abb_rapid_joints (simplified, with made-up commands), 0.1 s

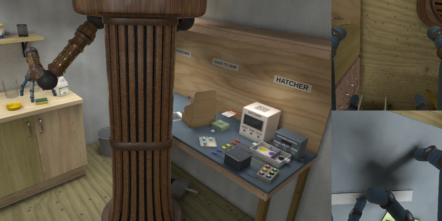R joints -58 56 115 65 -63 -57 -32, 626 -40 864, 0 2 -100, 99 13 0, 106, tips 0 -151 153, 82 0 179, 0 -25 125, -79 -3 180. L joints -49 -46 88 110 47 -102 65, 263 716 1118, 0 0 -100, 0 -100 0, 195, tips 0 110 179, 110 0 179, 0 -110 179, -110 0 179. Torso joints 678. Base. Camera -1605 -22 1858, 91 -7 -42, -6 -100 3
T_ROB_R: MoveAbsJ [-58.1,56.1,115.4,65.4,-62.9,-56.7,-31.5], v10, fine, tool0;
T_ROB_R: g_MoveTo 105.9;
T_ROB_R: Set_thumb [0.0,-150.6,152.7];
T_ROB_R: Set_index [82.1,0.3,178.9];
T_ROB_R: Set_middle [0.0,-25.1,125.2];
T_ROB_R: Set_ring [-79.0,-2.6,180.0];
T_ROB_L: MoveAbsJ [-49.4,-45.9,88.2,109.6,47.2,-102.2,65.0], v10, fine, tool0;
T_ROB_L: g_MoveTo 195.4;
T_ROB_L: Set_thumb [0.0,109.8,178.8];
T_ROB_L: Set_index [109.9,0.0,178.8];
T_ROB_L: Set_middle [0.1,-109.9,178.8];
T_ROB_L: Set_ring [-109.9,0.0,178.8];
Set_torso [678.0];
Set_base [0.0,0.0,0.0];

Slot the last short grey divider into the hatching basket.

T_ROB_R: MoveAbsJ [-58.2,56.6,115.4,65.7,-62.4,-57.3,-32.0], v60, fine, tool0;
T_ROB_R: g_MoveTo 105.7;
T_ROB_R: Set_index [81.7,0.2,178.9];
T_ROB_R: Set_middle [0.0,-25.1,125.4];
T_ROB_R: Set_ring [-78.2,-2.2,180.5];
